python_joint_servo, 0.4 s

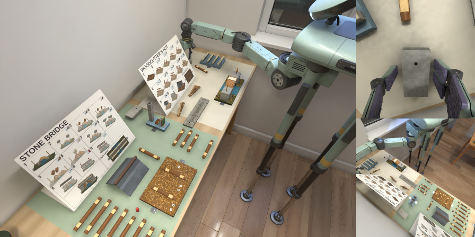R joints 22 95 -88 45 -88 95 -150, 914 9 34, 0 0 -100, 11 99 0, 66. Torso joints 591. Base. Camera -27 1069 887, 48 -50 -72, -72 -69 0
arm.servo_j([0.384, 1.665, -1.532, 0.794, -1.535, 1.663, -2.622])
arm.gripper.move(0.066)
torso.move(0.591)
base.move(0.000, 0.000, 0.000)

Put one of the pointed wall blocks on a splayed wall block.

arm.servo_j([0.382, 1.648, -1.541, 0.796, -1.542, 1.649, -2.620])
arm.gripper.move(0.039)
